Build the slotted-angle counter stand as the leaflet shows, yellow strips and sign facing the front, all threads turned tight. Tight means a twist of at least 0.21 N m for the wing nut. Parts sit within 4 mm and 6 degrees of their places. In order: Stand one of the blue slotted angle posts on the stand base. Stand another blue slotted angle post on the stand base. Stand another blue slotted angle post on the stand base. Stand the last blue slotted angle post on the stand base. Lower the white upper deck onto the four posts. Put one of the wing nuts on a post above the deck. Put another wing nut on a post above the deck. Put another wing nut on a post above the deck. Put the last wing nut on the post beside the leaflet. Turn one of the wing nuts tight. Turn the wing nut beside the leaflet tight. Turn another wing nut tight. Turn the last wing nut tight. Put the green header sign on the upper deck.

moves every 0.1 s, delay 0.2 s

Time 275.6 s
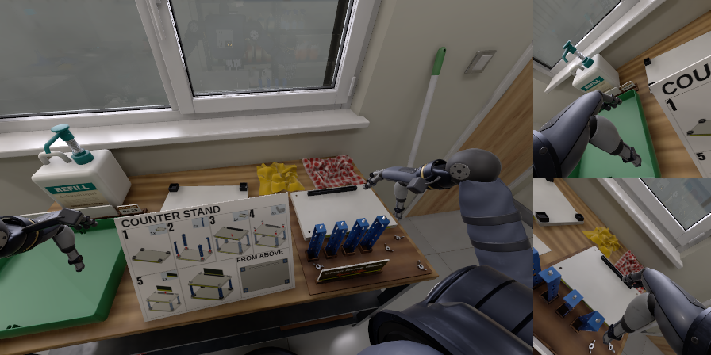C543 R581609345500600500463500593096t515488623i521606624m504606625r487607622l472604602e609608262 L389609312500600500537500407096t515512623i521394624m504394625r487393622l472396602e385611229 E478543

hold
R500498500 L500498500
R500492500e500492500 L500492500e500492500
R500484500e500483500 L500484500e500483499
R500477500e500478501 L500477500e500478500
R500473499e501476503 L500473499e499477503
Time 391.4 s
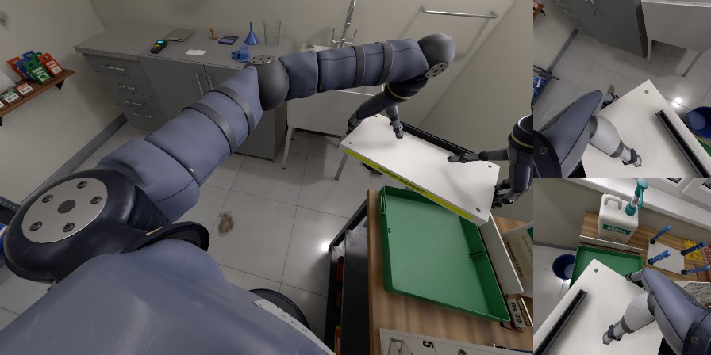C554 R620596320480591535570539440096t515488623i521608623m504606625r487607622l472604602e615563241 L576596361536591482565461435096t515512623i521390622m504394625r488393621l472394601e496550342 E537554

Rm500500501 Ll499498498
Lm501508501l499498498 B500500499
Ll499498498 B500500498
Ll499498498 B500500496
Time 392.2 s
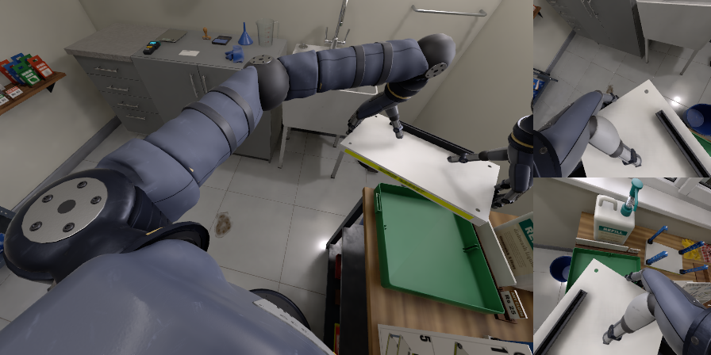C554 R620596320480591535570539440096t515488623i521608623m504607625r487607622l472604602e615563241 L576596361536591482565461435096t515512623i521390622m504393626r488393622l472394601e496550342 E537554

Li500518505 B500500486
Lm501508500 B500500485
B500500484
Lm500508500 B500500483
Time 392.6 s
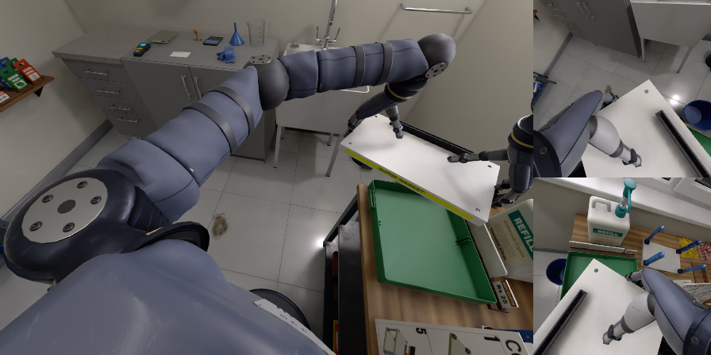C554 R620596320480591535570539440096t515488623i521608623m504607625r487607622l472604602e615563241 L576596361536591482565461435096t515512623i521390622m504393626r488393622l472394601e496550342 E537554

Lr500511503 B500500482
Lm500508501 B500500482
B500500483
Ll499498498 B500500484
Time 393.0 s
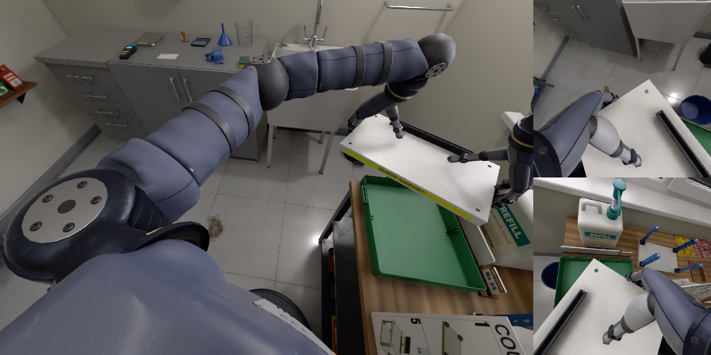C554 R620596320480591535570539440096t515488623i521608623m504607625r487607622l472604602e615563241 L576596361536591482565461435096t515512623i521390622m504394625r488393622l472394601e496550342 E537554

Lr501512502l499498498 B500500485
Ri499480505 Ll499498498 B500500486
Ll499498498 B500500487
Ll498498498 B500500488
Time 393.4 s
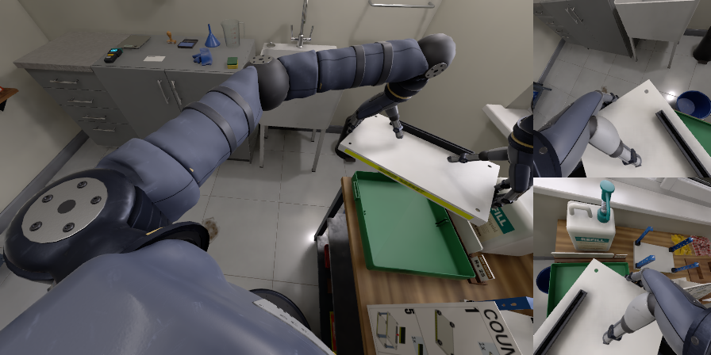C554 R620596320480591535570539440096t515488623i521608623m504607625r487607622l472604602e615563241 L576596361536591482565461435096t515512623i521390622m504394625r487393622l472394601e496550342 E537554

Ll498498498 B500500490
Lm501508502l498498498 B500500493
Ll499498497 B500500496
Ll499498497 B500500498
